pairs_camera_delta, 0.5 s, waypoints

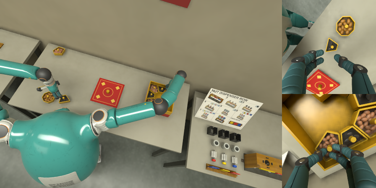R 229 -21 1275, -13 41 90, -71 -67 21, 8, tips 0 -13 146, 12 16 147, -12 7 145. L -552 -5 1092, -13 42 90, -44 -84 33, 26, tips 0 22 146, 12 -21 146, -12 -21 147. Base. Camera 1208, 14 -42 -89

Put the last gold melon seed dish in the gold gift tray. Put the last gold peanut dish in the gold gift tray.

R: position x=-25 y=-18 z=-41 grip=+18 thumb thumb_x=+0 thumb_y=-8 thumb_z=+0 index index_x=+0 index_y=+4 index_z=+0 middle middle_x=+0 middle_y=+13 middle_z=+1 | L: position x=+0 y=+0 z=+0 grip=-1 thumb thumb_x=+0 thumb_y=+1 thumb_z=+0 index index_x=+0 index_y=+0 index_z=+0 middle middle_x=+0 middle_y=+0 middle_z=+0
